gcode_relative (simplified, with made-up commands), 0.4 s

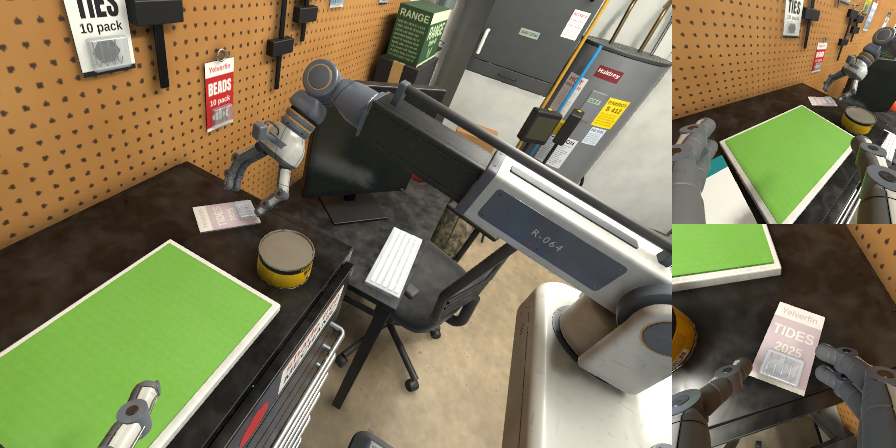R 698 -76 363, 22 54 -81, 97 -22 11, 61, tips 0 -40 146, 12 38 147, -12 39 146. L 550 350 488, 68 -66 -33, -68 -73 5, 126, tips 0 75 145, 12 -74 147, -12 -74 147. Camera 377 348 771, 24 -73 -64, -87 -46 20

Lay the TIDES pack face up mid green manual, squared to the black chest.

T1 G91 G1 X3.9 Y7.6 Z-12.6 A-0.1 B0.4 C-11.7 S61.5
T2 G91 G1 X-0.3 Y0.2 Z0.1
